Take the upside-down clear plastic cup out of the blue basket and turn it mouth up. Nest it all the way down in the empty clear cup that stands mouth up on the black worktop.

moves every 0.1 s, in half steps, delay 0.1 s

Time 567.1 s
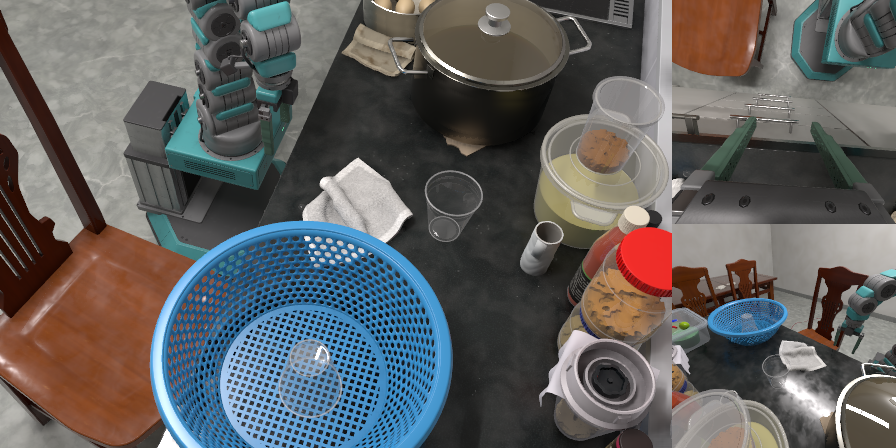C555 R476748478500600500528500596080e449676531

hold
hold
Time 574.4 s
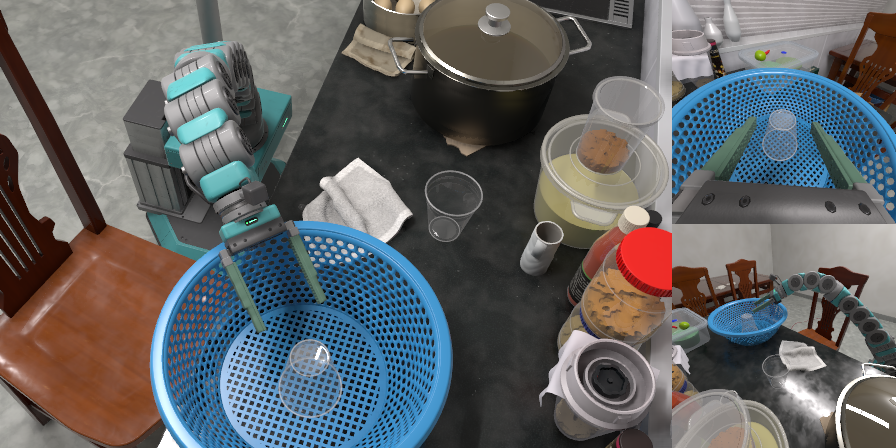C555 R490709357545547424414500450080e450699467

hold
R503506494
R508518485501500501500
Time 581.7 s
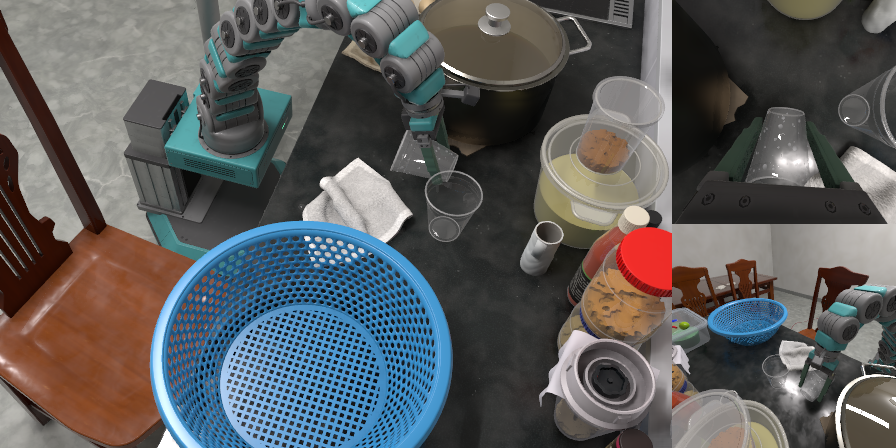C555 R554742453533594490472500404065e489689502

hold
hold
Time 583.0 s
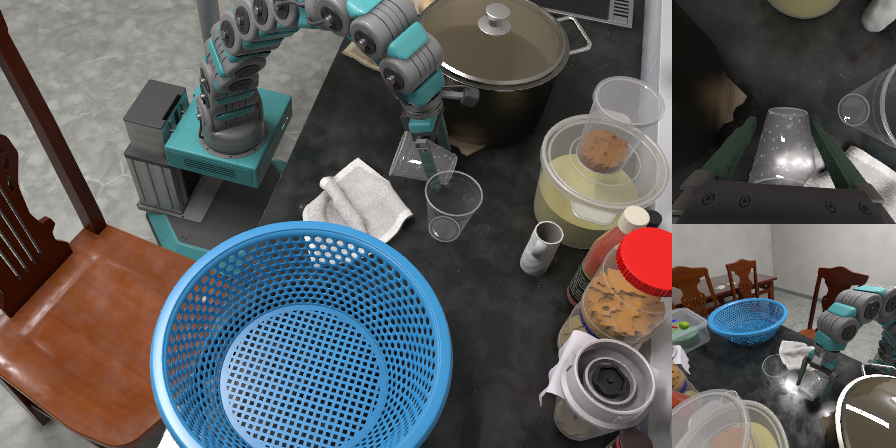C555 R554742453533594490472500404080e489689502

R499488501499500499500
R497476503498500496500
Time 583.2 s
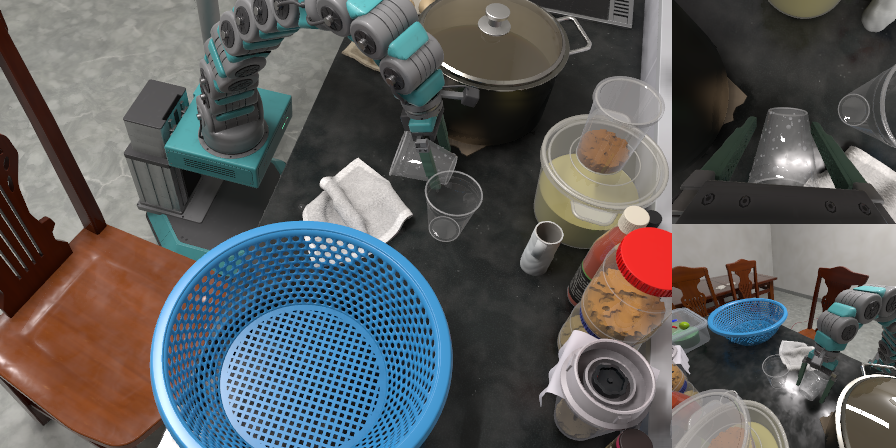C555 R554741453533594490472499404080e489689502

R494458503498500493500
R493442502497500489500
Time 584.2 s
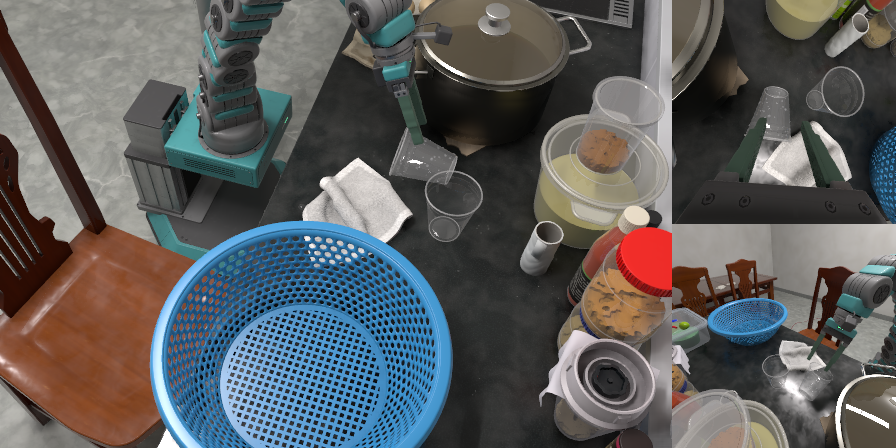C555 R539718453534589469486473405041e478678517

R453508501472486516500
R458512502474488514500
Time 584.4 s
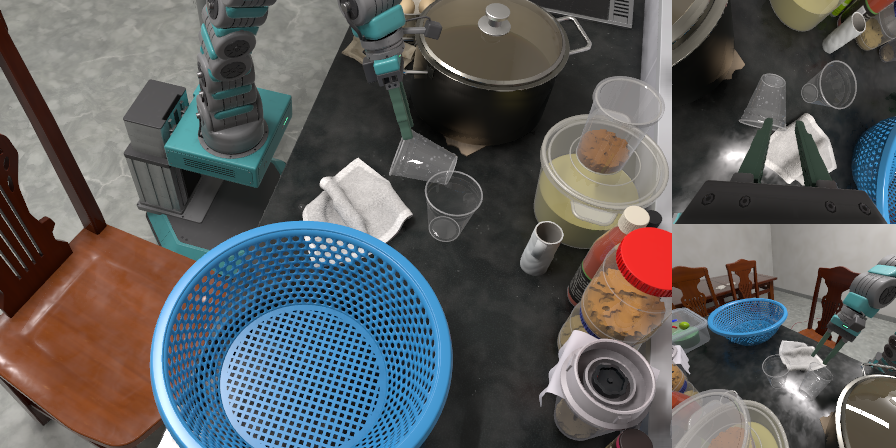C555 R534719453531587462493462408023e476677525

R462516501477490514500
R469516499479490511500e500506557
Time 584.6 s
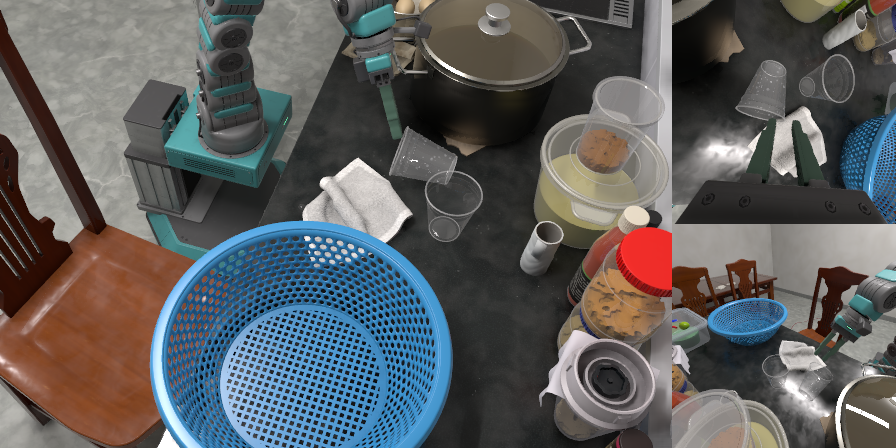C555 R529721453528585455499454411022e475677532

R479514500486494506500
R486506501492496503500
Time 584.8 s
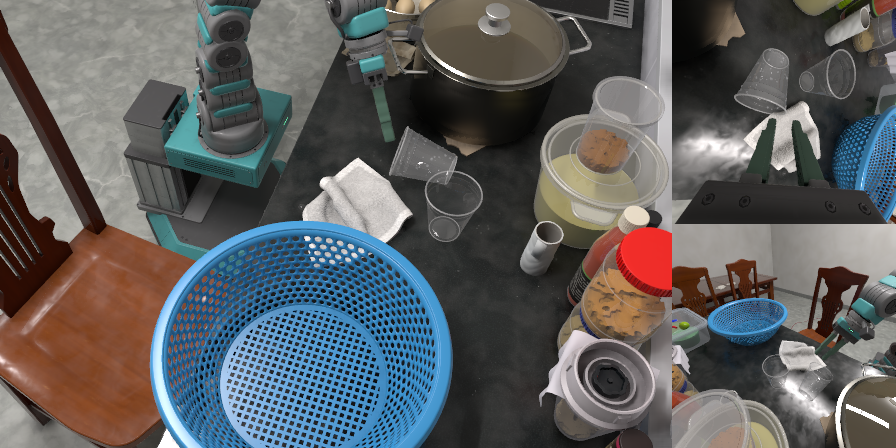C555 R527723453527583451503449414022e475678537

R493504499497498503500
hold
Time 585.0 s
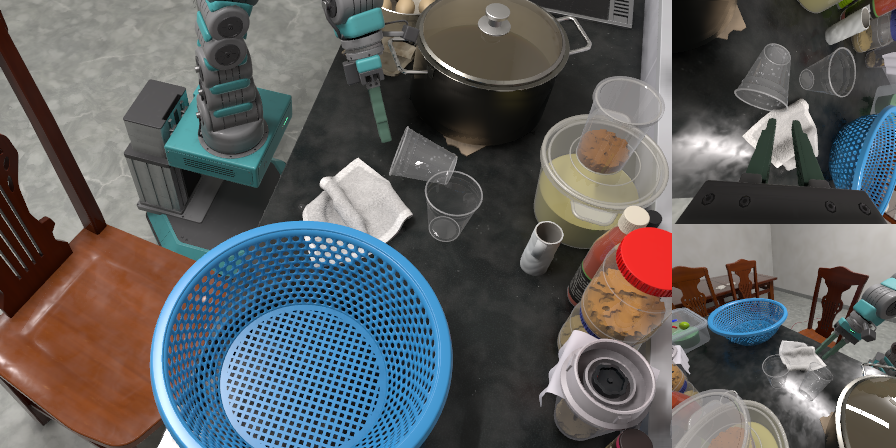C555 R526723453527582450504447415022e475678538

hold
hold
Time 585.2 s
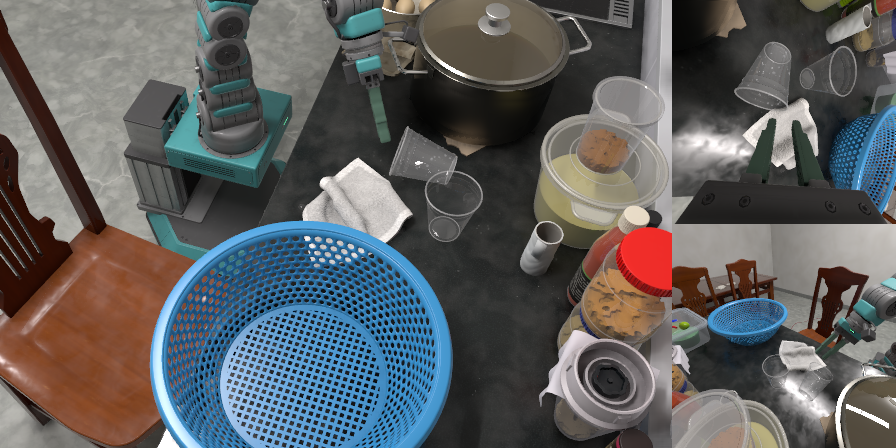C555 R526723453527583450504447415022e475678538

R504506496
R509514490
R515524484
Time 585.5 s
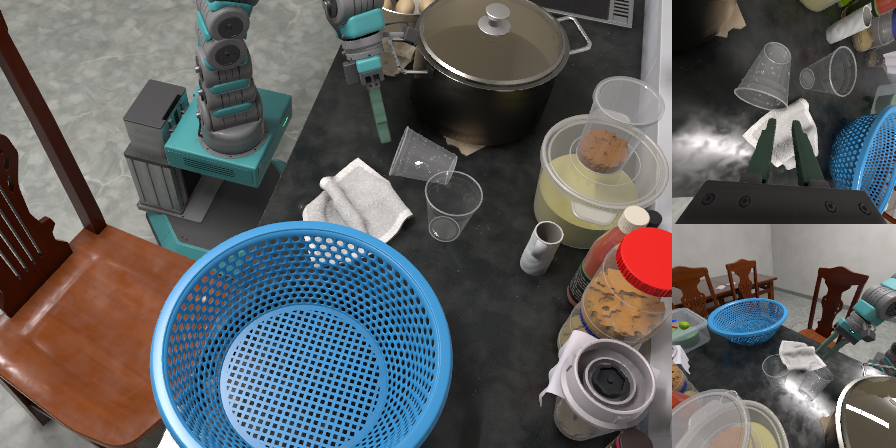C555 R527724453527583450504447415022e476678537

R519530479
R520528478
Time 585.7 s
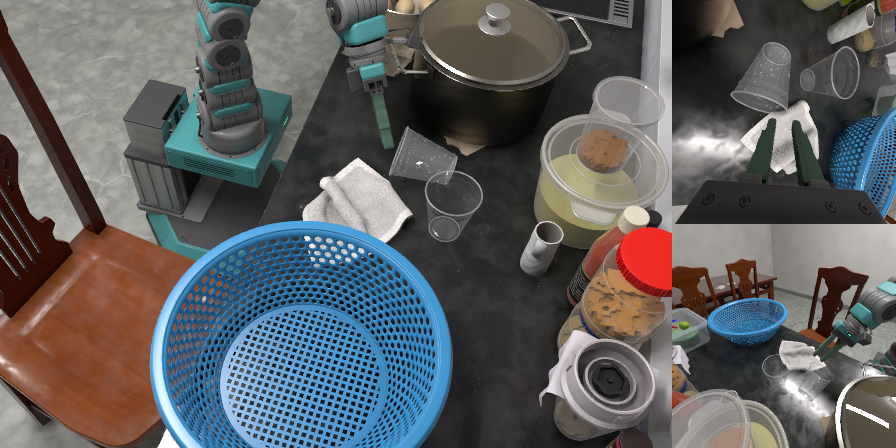C555 R529727451527583451504448415022e478680535

R517520481499500499497
R514512488499500499496
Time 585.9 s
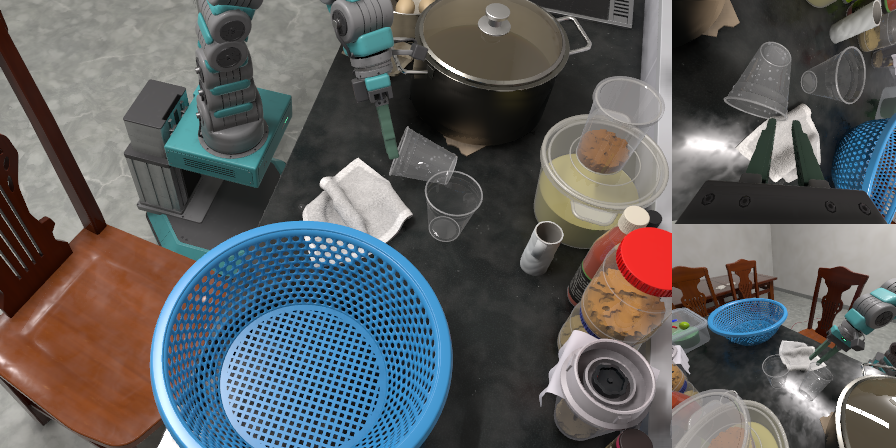C555 R531731448526583451504448415022e480681533

R508506494
R501502499
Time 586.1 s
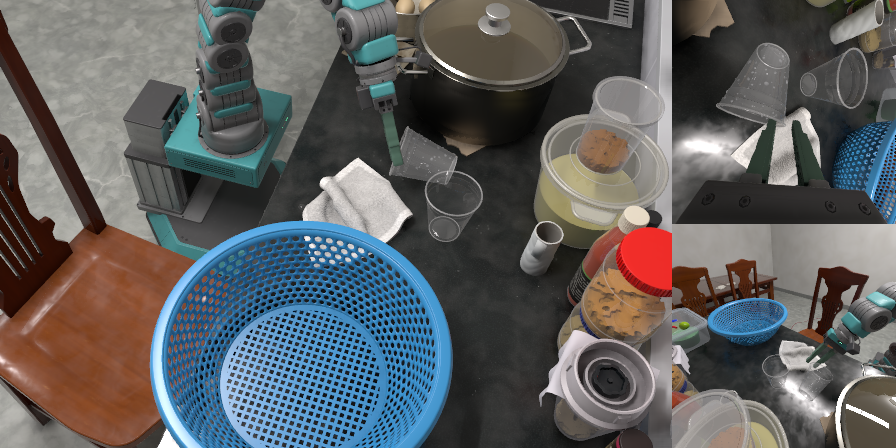C555 R533732447527583450504447415021e481682532

R497500500500500500497
hold
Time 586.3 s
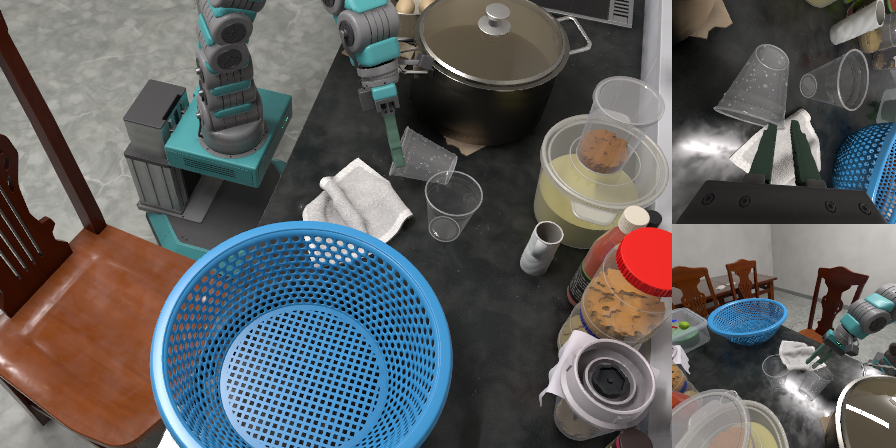C555 R533732447527582450504447415015e481682532

R497498500500500500497
hold
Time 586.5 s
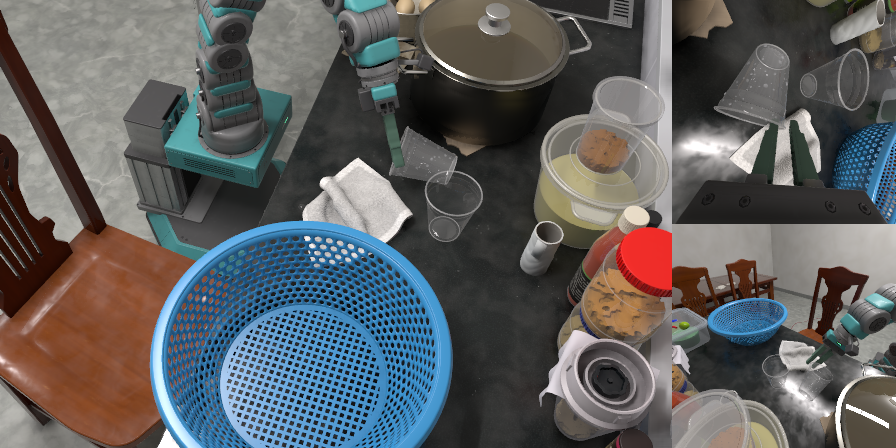C555 R533732447527583450504447415012e481682532

R500498500500500500497
hold
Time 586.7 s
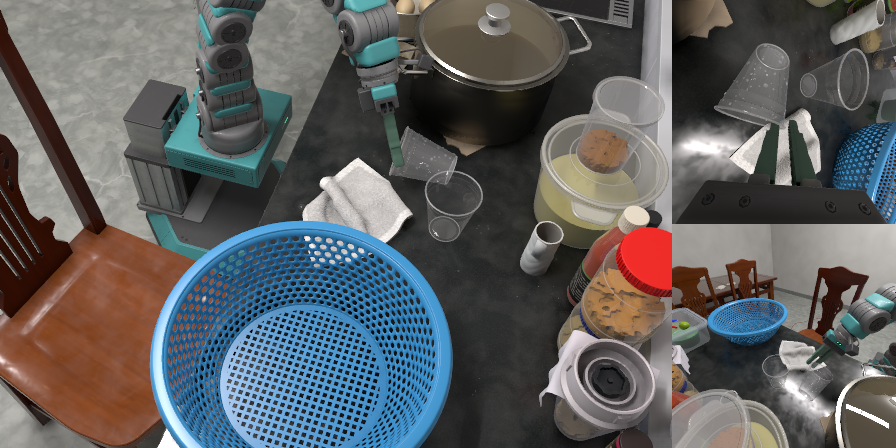C555 R533732447527583450504447415009e481682532

R497500500500500500497
hold
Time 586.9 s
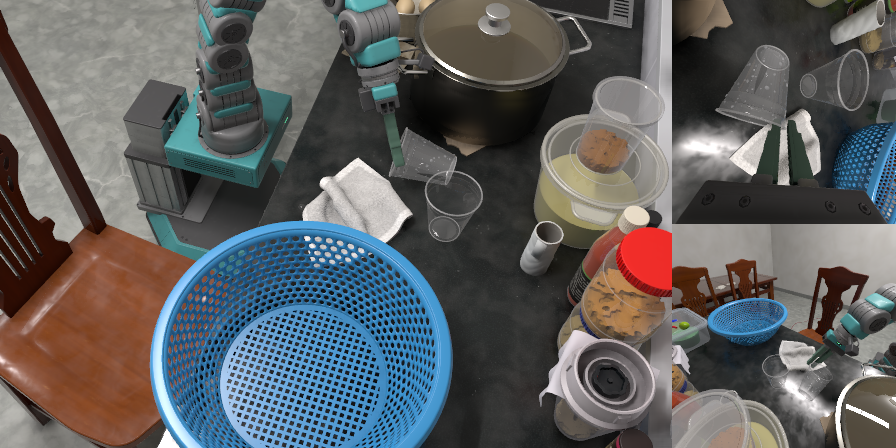C555 R533732447526583450504447415005e481682532

hold
R500494500
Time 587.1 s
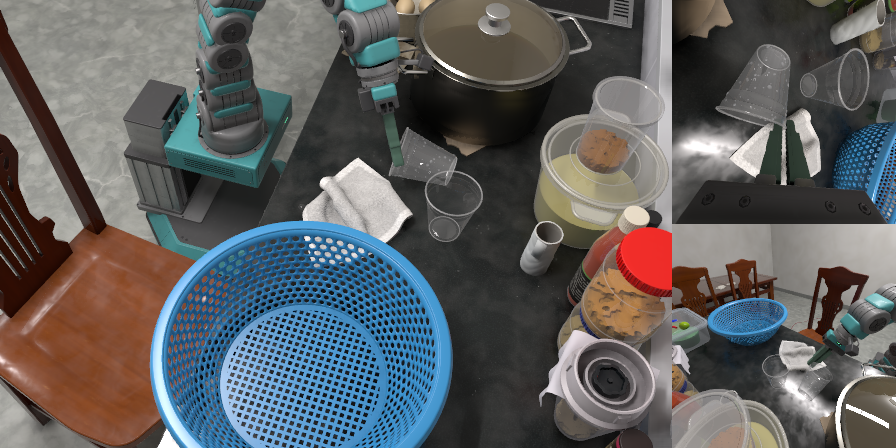C555 R533732447527582450504447415004e481682532

R500490500499498501500
R503480500497496503500
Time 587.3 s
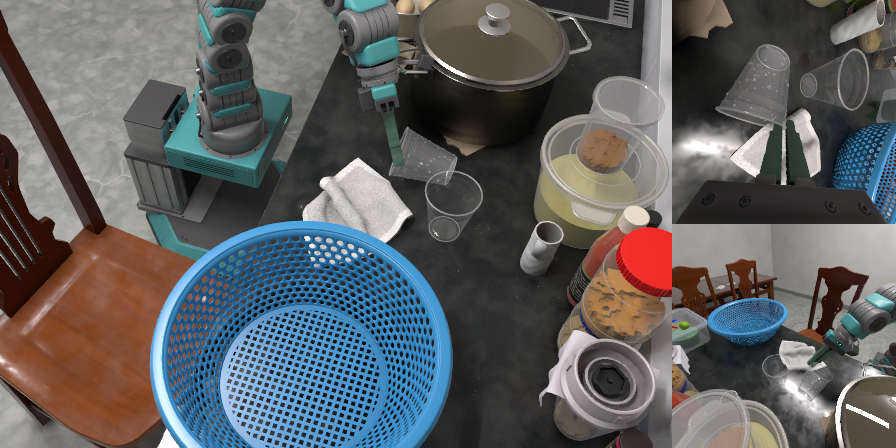C555 R533732447526583450504447415004e481682532

R506470500495492506500
R510462498489486509500
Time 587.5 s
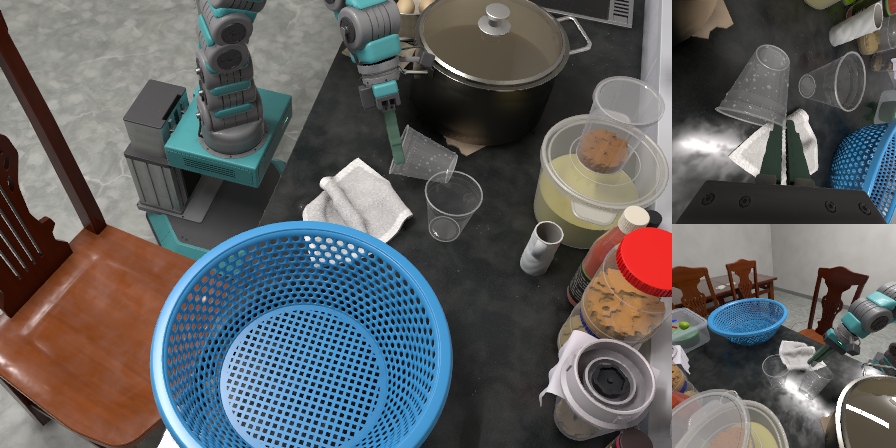C555 R534729447526582449507446416004e481681532

R514458499485480514500
R517458499485476516500
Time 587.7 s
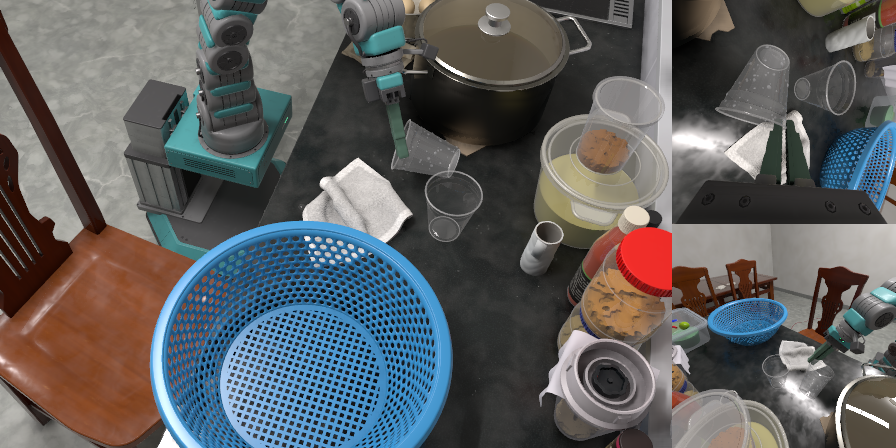C555 R535725447526581447515443419004e482680532

R517462496484476518500
R512466492484476518500
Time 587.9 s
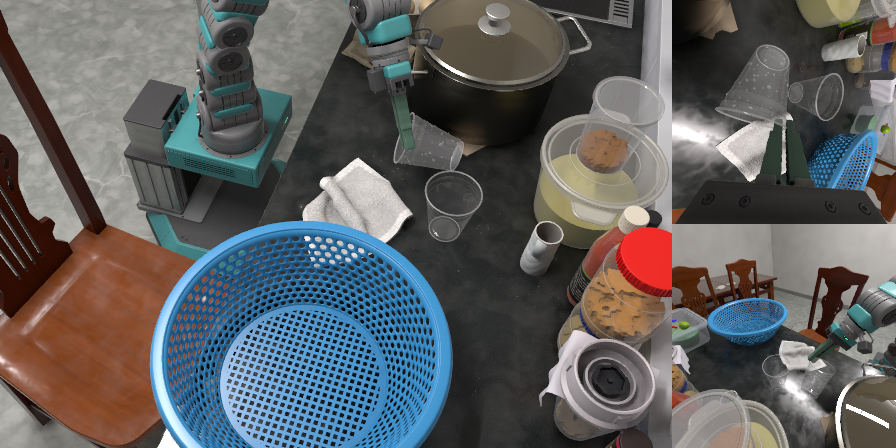C555 R537720447525580445526440425004e483680531

R514464494484476518500
R511466494481476518500
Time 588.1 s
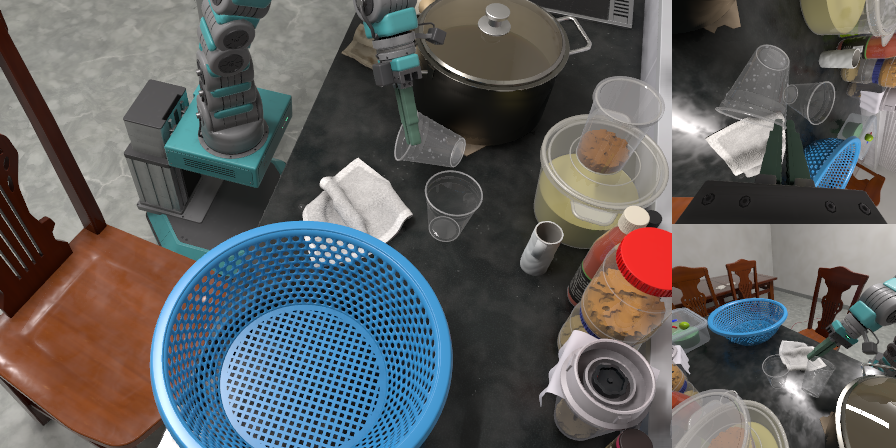C555 R539716446525578442537437432004e484680530

R511466494481474518500
R510466495484474518500
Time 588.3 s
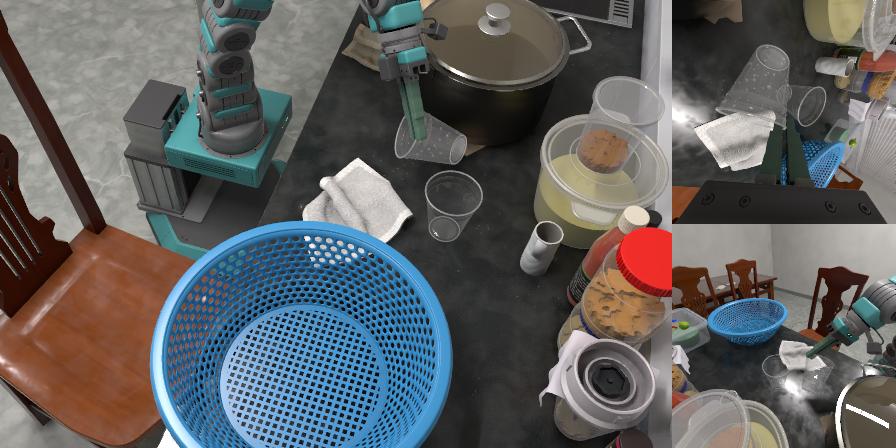C555 R540713445525575439548436440004e485680531

R511468494484476518500
R510470492483476519500
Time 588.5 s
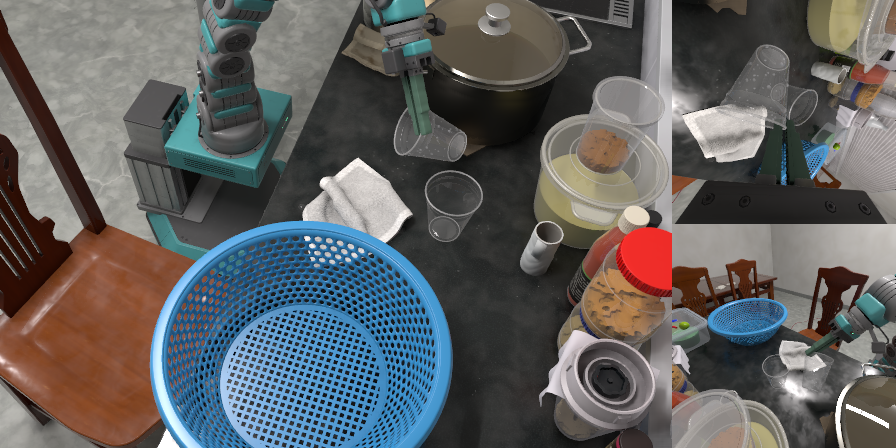C555 R542709445526573437558436450004e485680530

R511470491483476519500
R511470491483474519500
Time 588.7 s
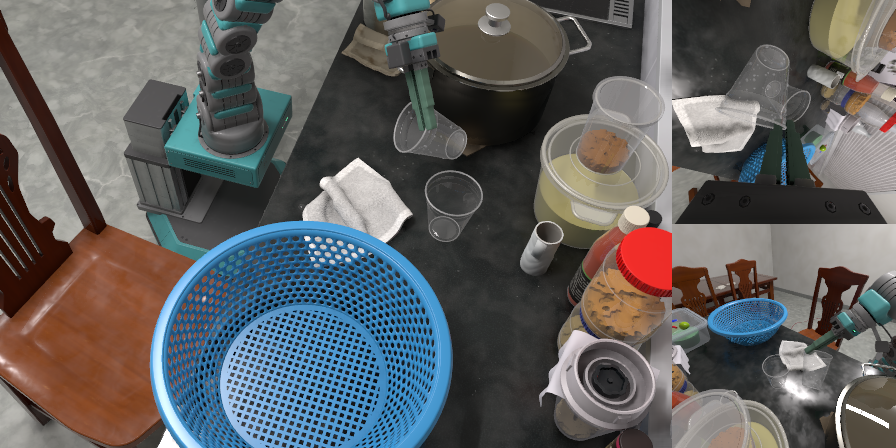C555 R543706444526571435568438460004e486680529

R510470492483474519500
R510470492484476518500
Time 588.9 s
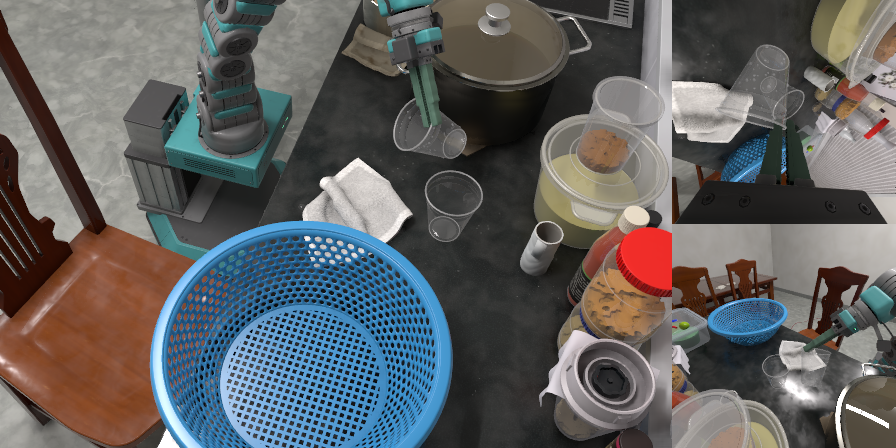C555 R544702443527569433576441471004e486680529

R512470492484476518500
R511470491483476519500
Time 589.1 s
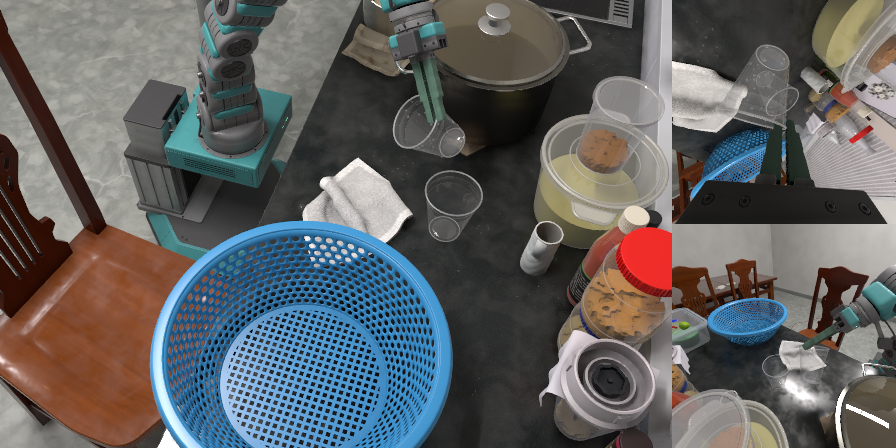C555 R546699442529567431582446482004e487680527

R510468492481474518500
R510470492481474518500
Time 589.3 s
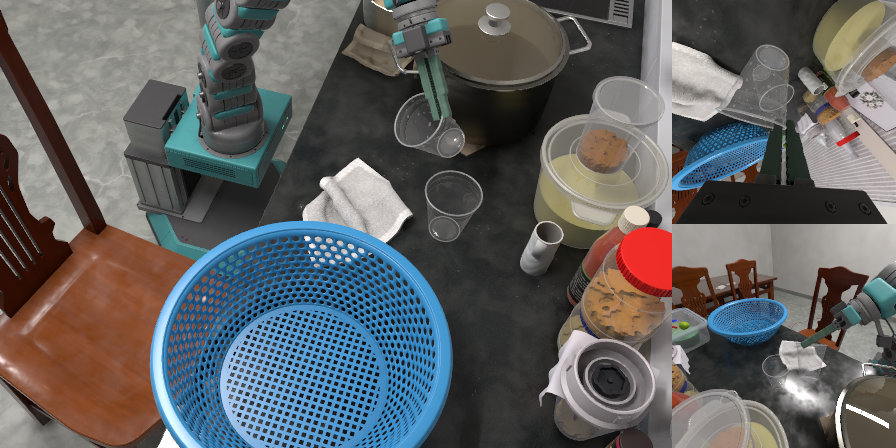C555 R547696441530564430587452494004e487680527

R512474492483476519500
R514476491484476518500
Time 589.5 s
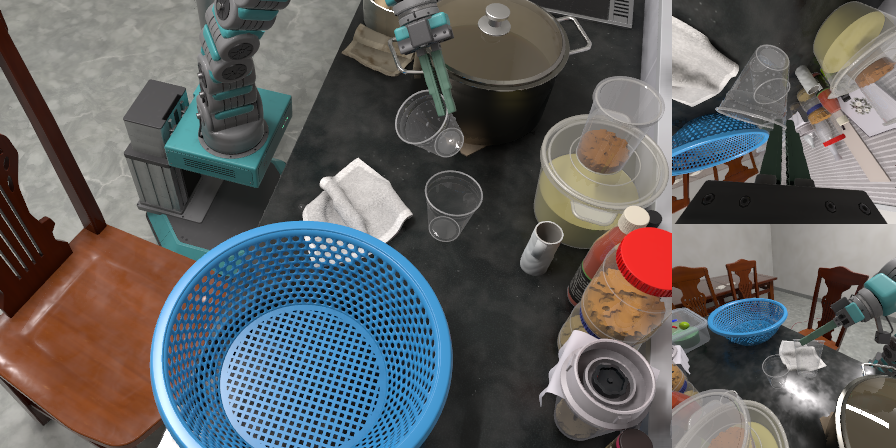C555 R549693440533562428591458506004e487680526

R512478489484476518500
R512480489483476519500
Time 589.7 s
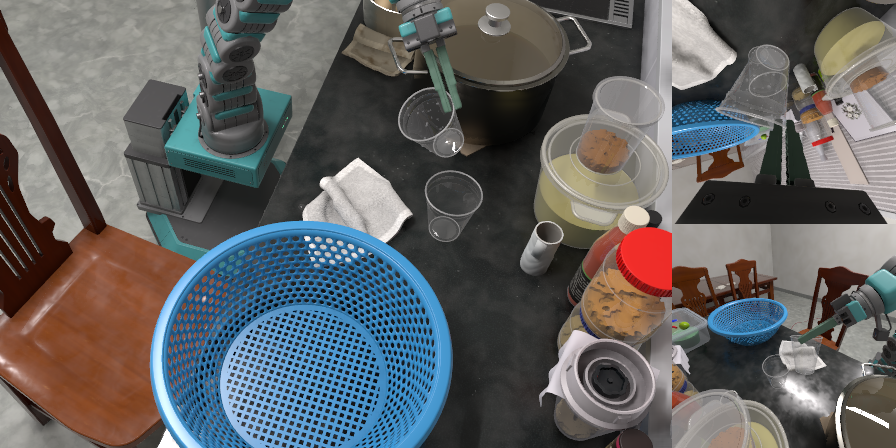C555 R550690439535560428592465517004e487680524

R515486486483474519500
R516488485483474519500
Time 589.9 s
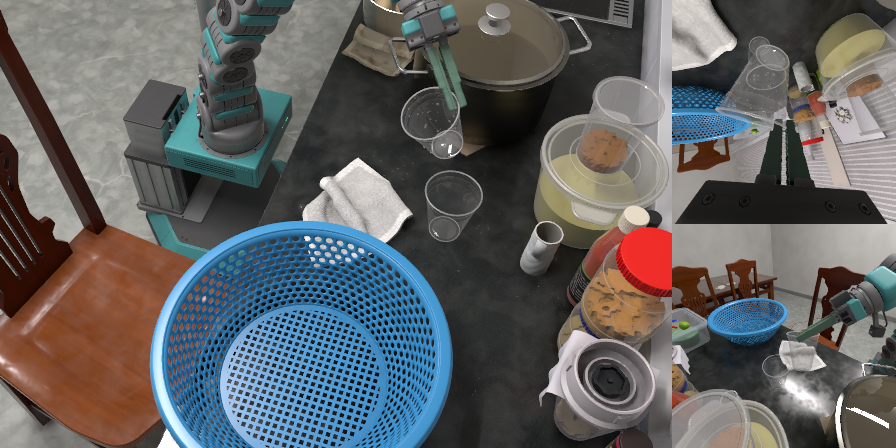C555 R552689438537558428593474527004e487680522

R516492485484476518500
R519496485484476518500
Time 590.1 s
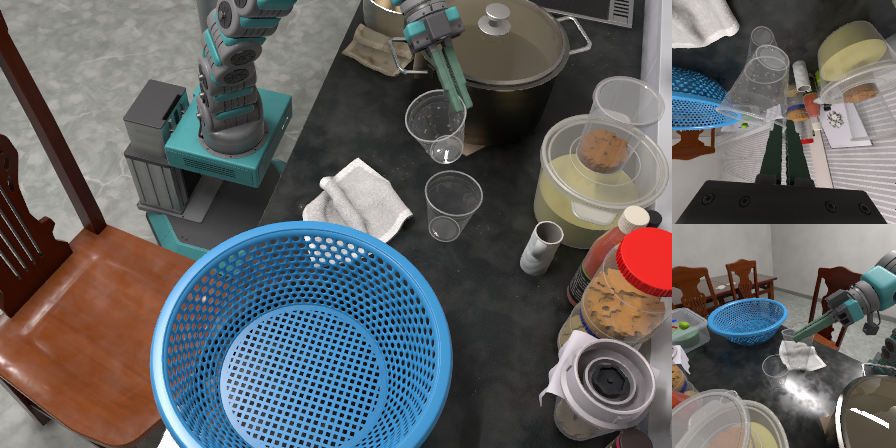C555 R554688436540556428591483538004e487681520

R519502482483476519500
R520508481483476519500
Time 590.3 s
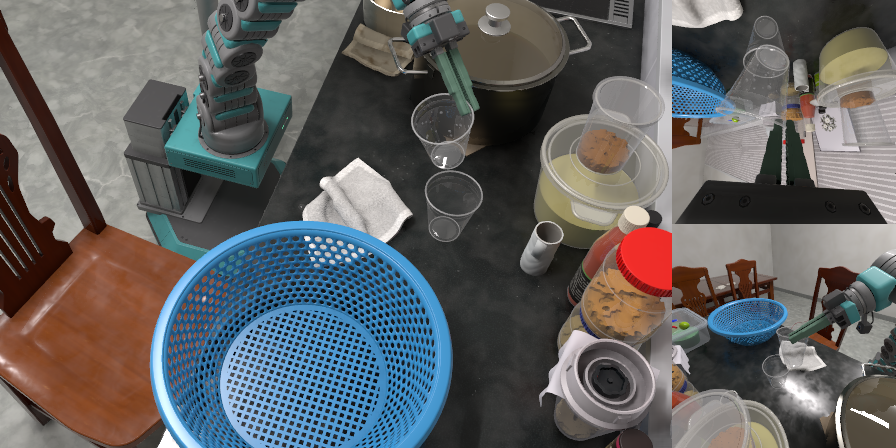C555 R557688434543555428588493547004e488682518

R520514481485474519500
R519516479487476518500
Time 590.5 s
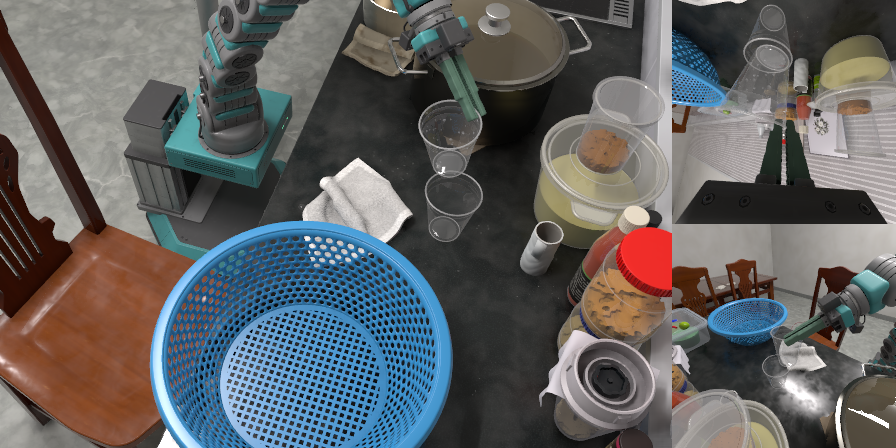C555 R559689432545554429583503555004e488682516

R517516481487480515500
R514514488489484512500
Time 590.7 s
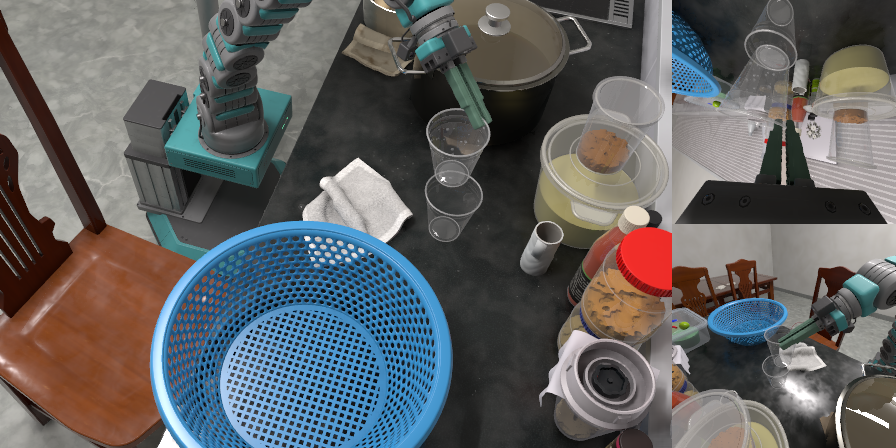C555 R561691429548554430578511562004e489683514

R507510493493490507500
R503504494497496503500
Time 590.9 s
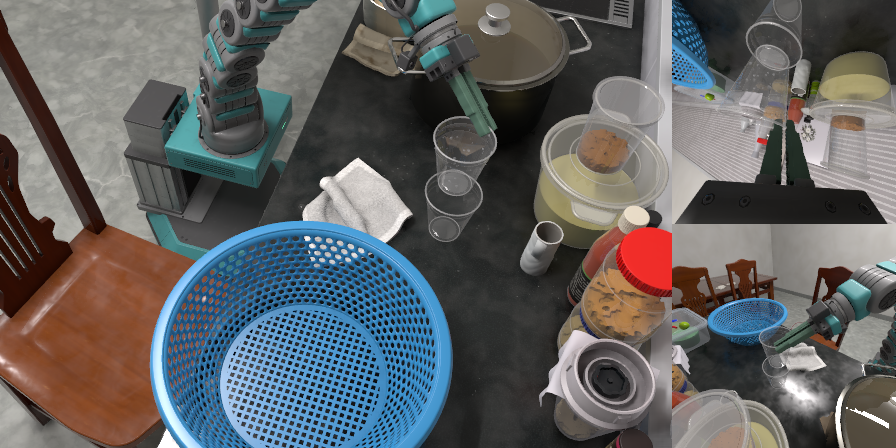C555 R563693428549553431573517566004e489684514

hold
hold
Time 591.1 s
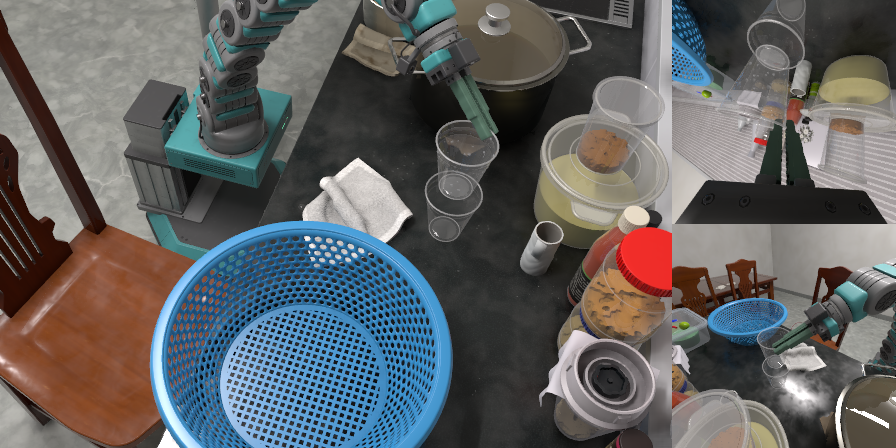C555 R563693428550553431573518566004e489684513

hold
R499512501
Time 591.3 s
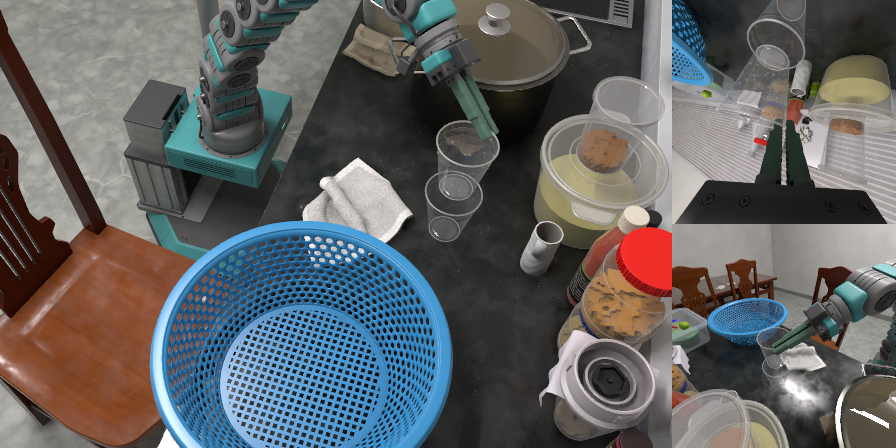C555 R563693428550553431573518566004e489684513

R499528501499500501500
R499548504
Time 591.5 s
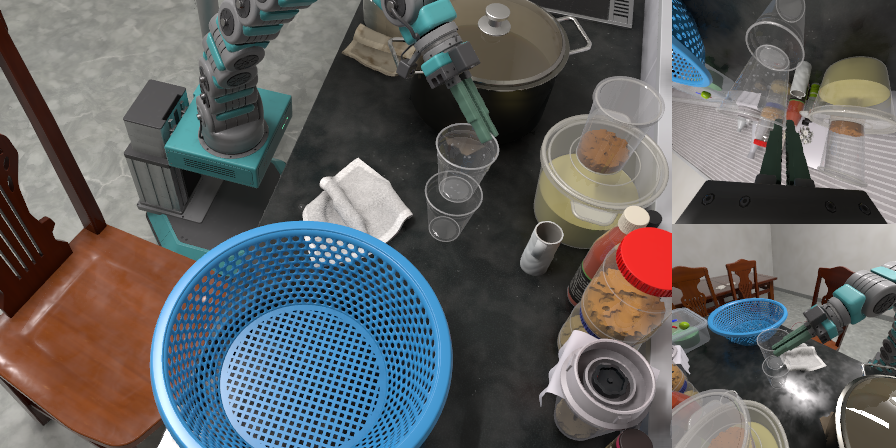C555 R563697428550553431573518566004e489684515

R499564504501500501500
R499572504501500501500
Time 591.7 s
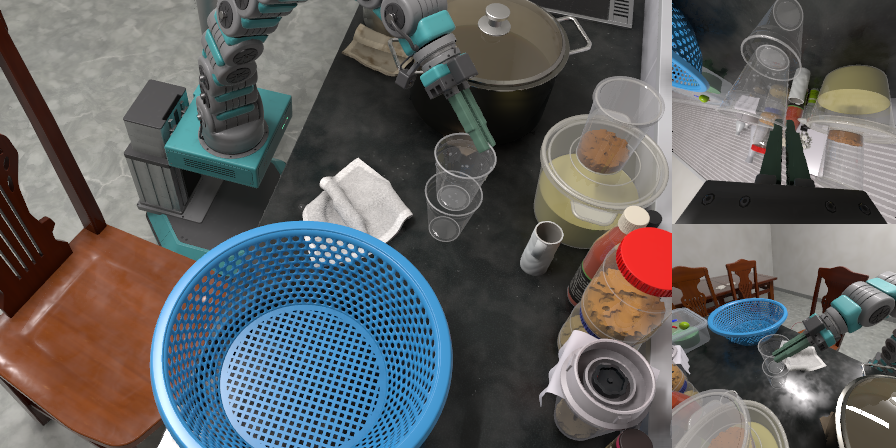C555 R563704428549553431572518566004e489684519

R499572501
R499556501
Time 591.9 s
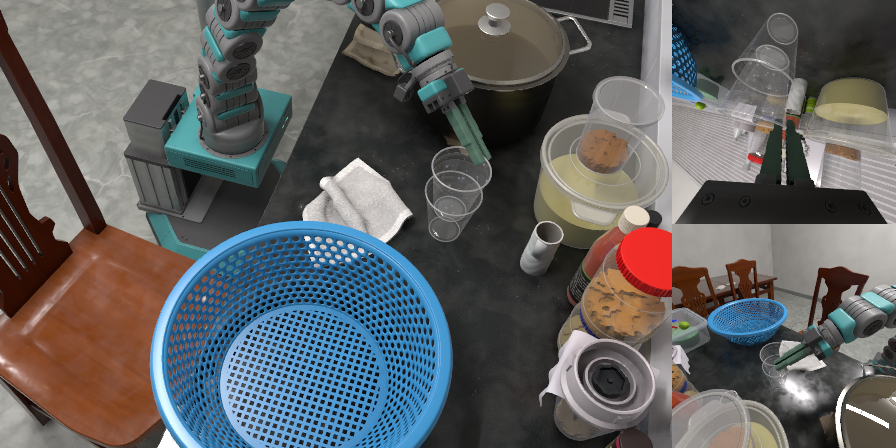C555 R564712428549554432572518567004e489686521

R496538502500500503500
R499520501
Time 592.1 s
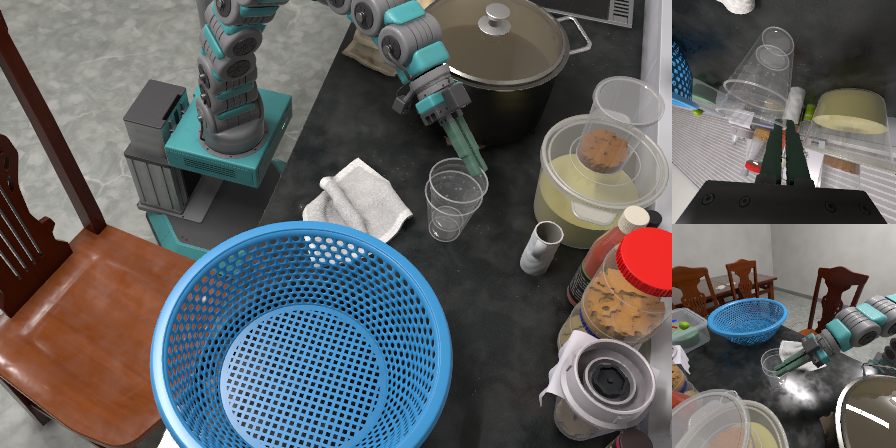C555 R564717428549554431572519567004e489686522

R497512500501502501516
R497504500
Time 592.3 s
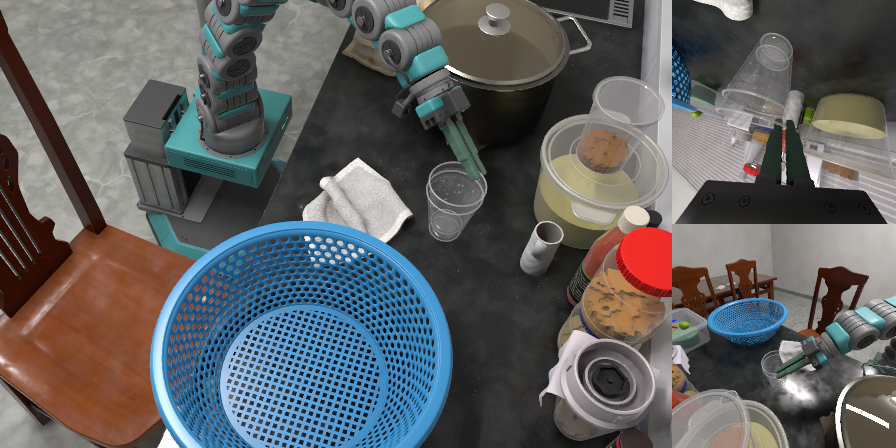C555 R564719428548554431572519566004e490687522

R497500500500500500500
hold
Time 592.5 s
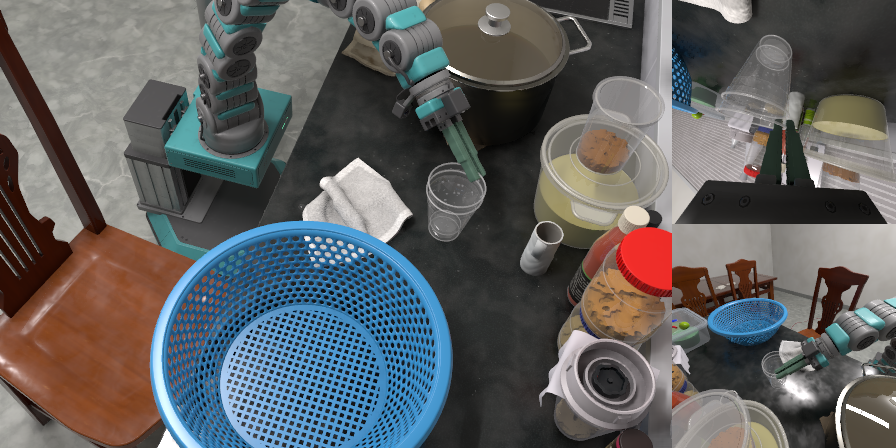C555 R563719428548554431572519566013e490687522

hold
R500498500
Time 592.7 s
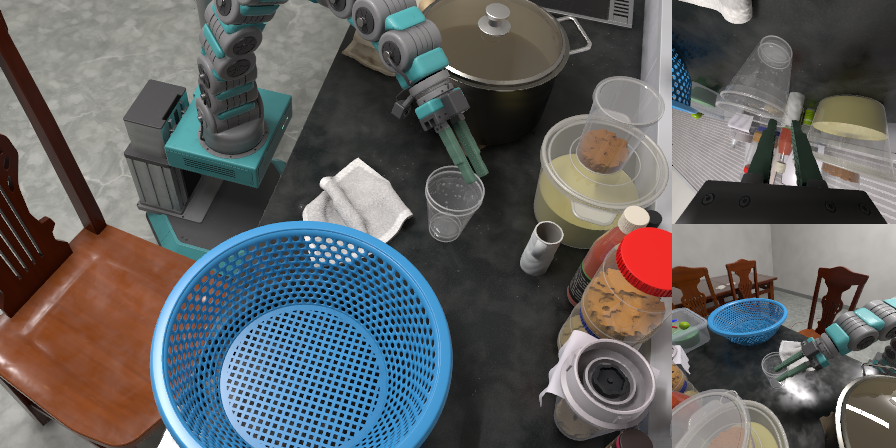C555 R563719428548554431572519566020e490687522

hold
hold
